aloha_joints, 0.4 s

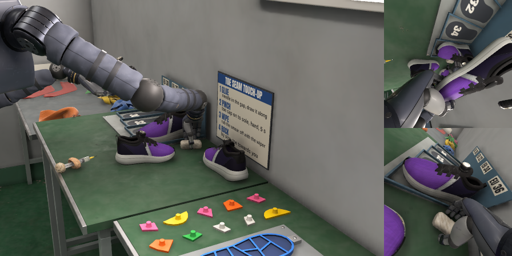R joints 40 46 -51 64 88 -46 -51, 597 -342 884, 3 -3 -100, 70 72 0, 54, tips 15 12 125, 21 81 126, 4 81 125, -13 81 121, -28 84 109. L joints 13 14 -37 113 -130 46 -23, 481 -95 1114, 44 -83 35, -8 35 93, 20, tips 15 -28 124, 21 -65 125, 5 -62 125, -12 -57 120, -28 -88 110. Torso joints 846. Base. Camera -666 -1238 1504, 77 54 -34, 57 -82 0
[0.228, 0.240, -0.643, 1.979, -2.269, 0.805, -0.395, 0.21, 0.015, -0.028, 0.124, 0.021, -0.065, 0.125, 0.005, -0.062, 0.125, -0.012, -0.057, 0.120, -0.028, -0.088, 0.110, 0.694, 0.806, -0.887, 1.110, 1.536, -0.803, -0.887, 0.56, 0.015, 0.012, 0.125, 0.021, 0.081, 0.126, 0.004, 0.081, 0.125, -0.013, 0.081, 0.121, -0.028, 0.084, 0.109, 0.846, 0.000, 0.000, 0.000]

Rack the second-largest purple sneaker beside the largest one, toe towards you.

[0.227, 0.241, -0.644, 1.981, -2.273, 0.805, -0.396, 0.05, 0.013, -0.055, 0.114, 0.020, -0.048, 0.119, 0.004, -0.051, 0.120, -0.011, -0.056, 0.120, -0.028, -0.088, 0.110, 0.709, 0.848, -0.884, 1.187, 1.516, -0.832, -0.820, 0.91, 0.015, -0.005, 0.125, 0.021, 0.097, 0.126, 0.004, 0.098, 0.125, -0.012, 0.096, 0.121, -0.028, 0.097, 0.107, 0.846, 0.000, 0.000, 0.000]
